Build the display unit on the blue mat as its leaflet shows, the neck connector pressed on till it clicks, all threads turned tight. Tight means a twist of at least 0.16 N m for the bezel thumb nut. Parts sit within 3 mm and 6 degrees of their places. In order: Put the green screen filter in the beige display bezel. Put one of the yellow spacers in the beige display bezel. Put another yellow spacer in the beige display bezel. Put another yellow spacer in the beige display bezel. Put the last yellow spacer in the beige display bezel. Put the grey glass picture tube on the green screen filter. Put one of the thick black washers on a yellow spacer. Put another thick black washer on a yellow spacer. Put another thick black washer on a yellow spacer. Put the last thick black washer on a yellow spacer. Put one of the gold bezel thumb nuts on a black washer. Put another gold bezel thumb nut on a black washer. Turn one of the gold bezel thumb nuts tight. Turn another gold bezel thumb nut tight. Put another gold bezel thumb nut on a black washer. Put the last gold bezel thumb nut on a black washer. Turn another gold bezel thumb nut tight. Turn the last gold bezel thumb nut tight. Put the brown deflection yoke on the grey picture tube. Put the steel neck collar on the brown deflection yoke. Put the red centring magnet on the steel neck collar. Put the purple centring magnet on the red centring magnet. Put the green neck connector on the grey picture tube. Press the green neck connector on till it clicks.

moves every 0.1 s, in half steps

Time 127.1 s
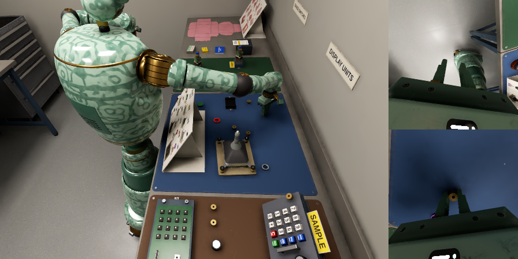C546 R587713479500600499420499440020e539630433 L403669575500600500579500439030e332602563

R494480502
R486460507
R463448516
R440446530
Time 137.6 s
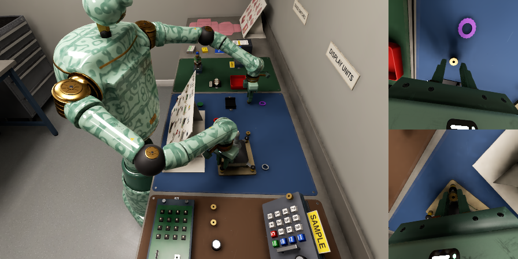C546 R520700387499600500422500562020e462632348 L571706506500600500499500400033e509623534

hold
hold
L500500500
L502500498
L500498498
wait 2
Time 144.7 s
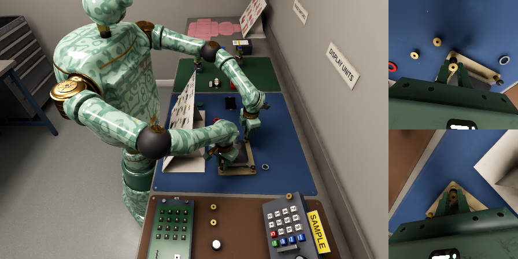C546 R519702387499600500422500562020e468615349 L554699429500600499524499403020e514620486

L502506502500498500500
L500508502
L498506500
L498502502502500500504
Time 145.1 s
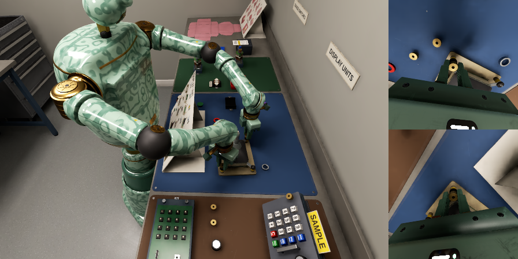C546 R519702387499600500422499562020e468615349 L554701429500600499525499403020e514621485

hold
hold
hold
hold
R500498500498536500500 L498500500500548500500
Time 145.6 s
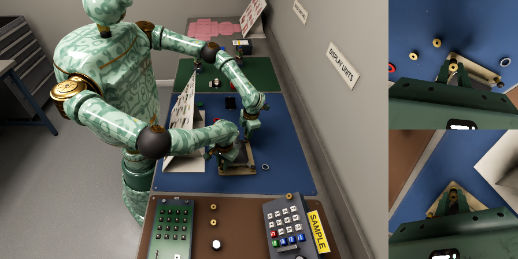C546 R519702387499600500424500565020e468615349 L554701429500600499521499402020e513621485

R500498500498574500500 L498500500500596500500
R500500500500586500500 L498502500500612500500
R500500500500586498500 L498502500500612500500e498508498
R500500500500588498500 L498502500500612500500
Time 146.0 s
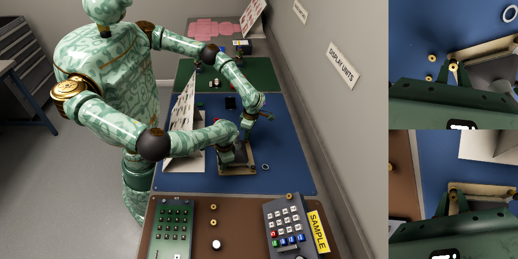C546 R519702387499600500471500596020e467617349 L554701429500600499449499414020e513624486

R500500500500588500500 L500502500500612500500
R500500500498588500500 L500502500500612500500
R500500500498586500500 L500502500500612500500
R500500500500586500500 L500502500500612500500e498506500
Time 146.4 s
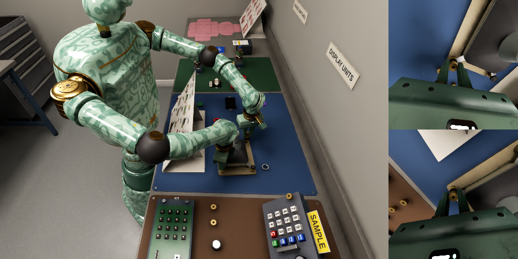C546 R519702387499600499536501593020e466619348 L554701429500600499402500481020e512626486

R500500500500588500500 L500502500500614500500
R500500500498586500500 L500502500500612500500
R500500498500588500500 L500502500500612500500
R500500498500588500500 L500502500500612500500
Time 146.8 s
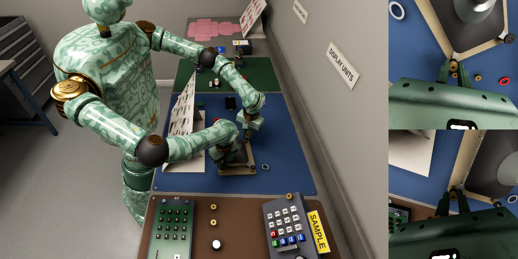C546 R520702388499600500590501543020e465622348 L553701429500600499429500571020e512628486

R500500498498588500500 L500502500500612500500e498502502
R500500498498586500500 L502502500500612500500
R500500498500586500500 L502502500500612500500
R500500498500588500500 L502502500498612500500
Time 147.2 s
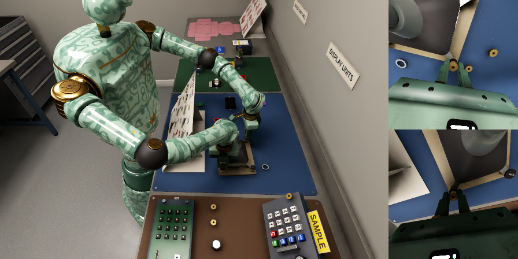C546 R520702388499600500599501487020e464625348 L553701429500600500496500600020e512629486

R500500498500588500500 L502502500498614500500
R498500498500588500500 L502502500500614500500
R498500498500586500500 L502502500500608500500e498502500
R498500498500570500500 L502502500498588500500
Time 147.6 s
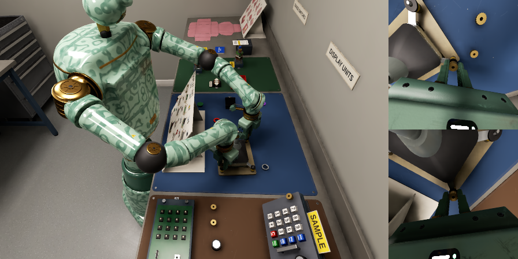C546 R520702387500600500565500424020e463629348 L553701429499600500577501563020e511631486

R498500498500550500510 L502502500498564500510
R498500498500526500508 L500502500500534500508
hold
R498500502 L500498498
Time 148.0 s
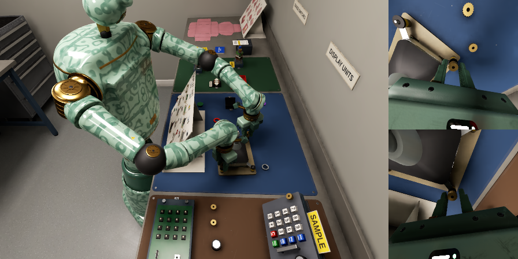C546 R520702387499600500552500414028e462630348 L553702429499600500589501545028e511631486

L500498500
hold
hold
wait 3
L498500502
